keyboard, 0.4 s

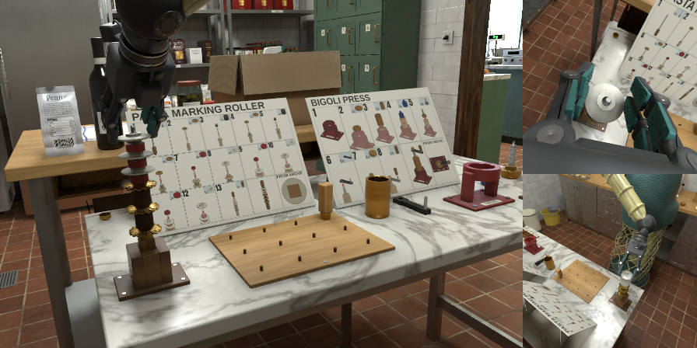R -213 98 690, -38 71 60, 84 -1 54, 52. Camera 373, -1 27 96, 100 4 0

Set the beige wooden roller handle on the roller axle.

> f1 w1 z14
